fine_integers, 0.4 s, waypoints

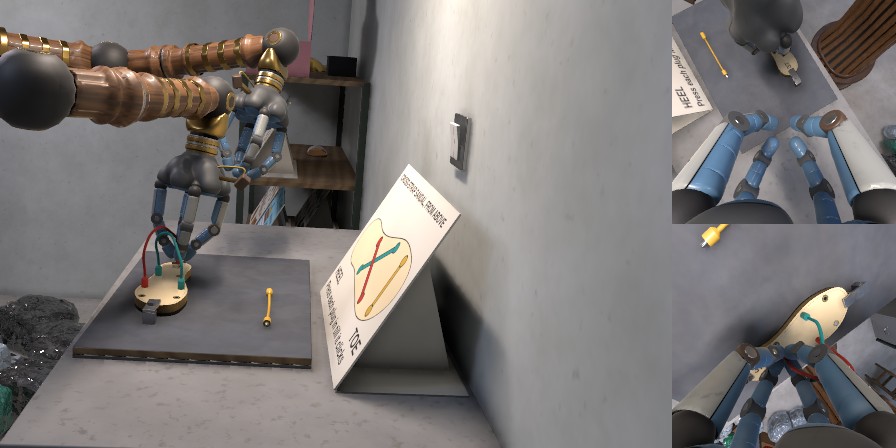R 686 63 89, -15 -21 -97, -97 -16 19, 5, tips 0 -12 179, 13 0 180, 0 13 179, -13 1 180. L 775 281 211, -23 -41 -88, -92 -19 33, 30, tips 0 25 179, 24 0 179, 0 -25 179, -24 1 179. Camera 886 -1251 468, 6 97 -23, 100 -4 7
68552,6326,8908,22064,-18486,299,543,0,-1172,17927,1261,34,17971,-7,1331,17942,-1260,55,18013,77453,28135,21138,21077,-16149,876,2958,0,2465,17894,2447,-14,17882,-32,-2452,17907,-2445,57,17872

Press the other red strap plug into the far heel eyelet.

68739,6937,7380,21062,-17774,1071,0,0,-238,17425,-217,17,17091,1,-55,17148,326,-46,17114,77464,28184,21116,21072,-16150,879,2982,0,2476,17895,2473,1,17924,15,-2453,17859,-2457,46,17869
